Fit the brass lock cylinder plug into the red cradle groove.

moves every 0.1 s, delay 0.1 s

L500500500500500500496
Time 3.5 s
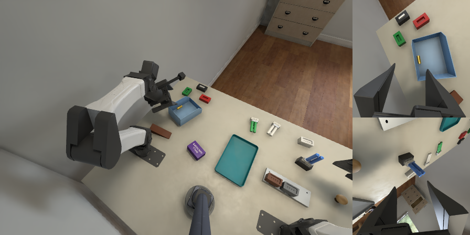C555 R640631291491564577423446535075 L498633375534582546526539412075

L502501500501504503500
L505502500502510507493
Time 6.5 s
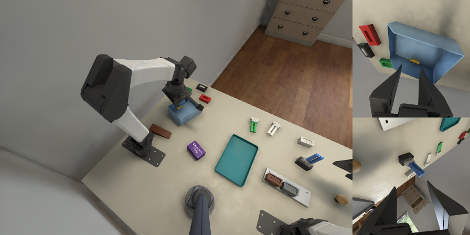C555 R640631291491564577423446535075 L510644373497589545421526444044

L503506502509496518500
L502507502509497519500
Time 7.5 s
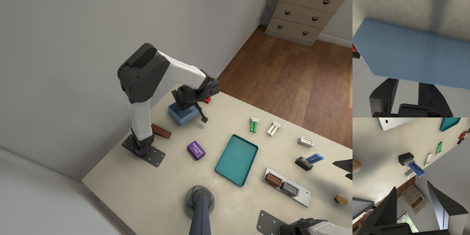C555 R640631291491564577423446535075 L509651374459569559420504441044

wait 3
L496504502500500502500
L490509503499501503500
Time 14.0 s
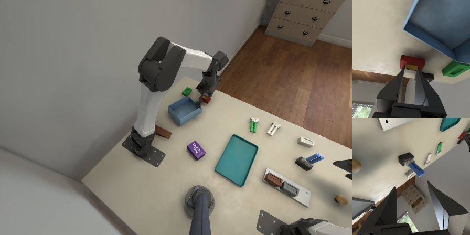C555 R640631291491564577423446535075 L542652391525589539417499556031

L498508500
hold
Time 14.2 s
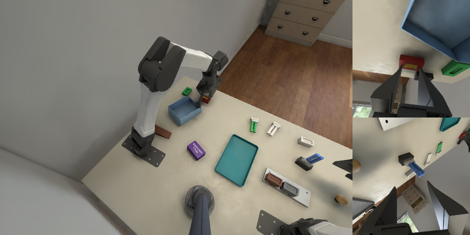C555 R640631291491564577423446535075 L542652392524589539417498556044

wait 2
L500499499499500500500
L501483500500500499500
L501466496500500498516
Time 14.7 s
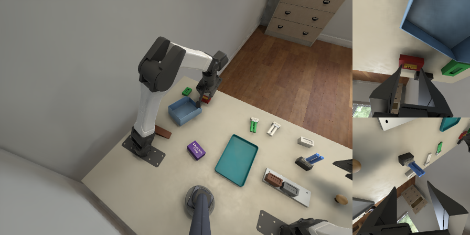C555 R640631291491564577423446535075 L542652392524589539417498556044

L501450492
L499442490502500497513
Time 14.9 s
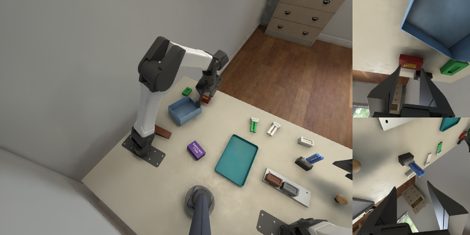C555 R640631291491564577423446535075 L541646390523590538417498556060

L499442488
L497453490502500497503
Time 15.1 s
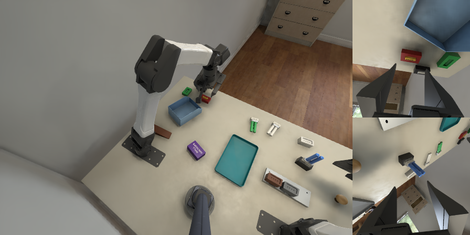C555 R640631291491564577423446535075 L541639389524589538417498556072

L497467493
L498481496
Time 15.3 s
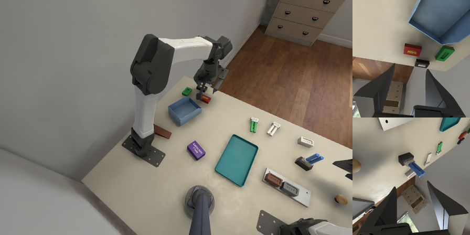C555 R640631291491564577423446535075 L540631387525588539417499556075

hold
L501491499
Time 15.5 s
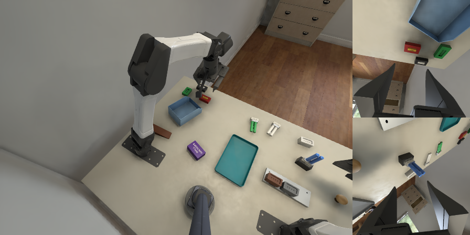C555 R640631291491564577423446535075 L539631387525589539417499556075

L502491499
hold
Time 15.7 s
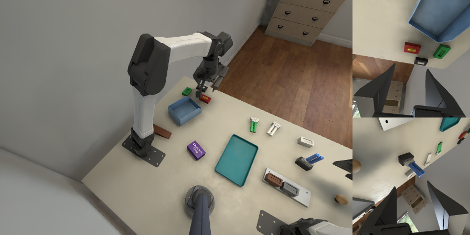C555 R640631291491564577423446535075 L539631387525589539417499556075

hold
hold
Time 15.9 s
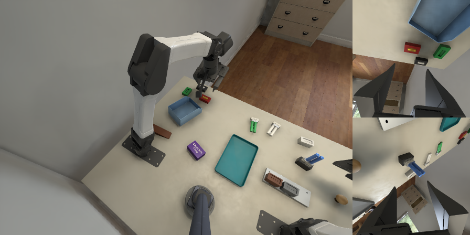C555 R640631291491564577423446535075 L539631387525589539417499556075

hold
hold
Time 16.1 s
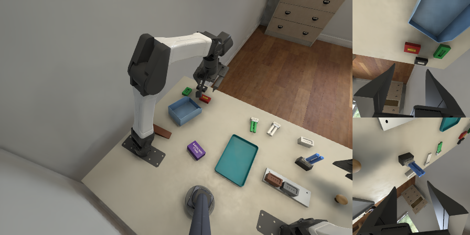C555 R640631291491564577423446535075 L539631387525589539417499556075

hold
hold
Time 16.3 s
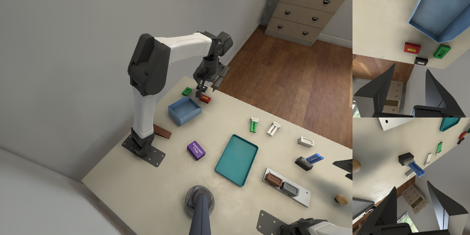C555 R640631291491564577423446535075 L539631387525589539417499556075

done
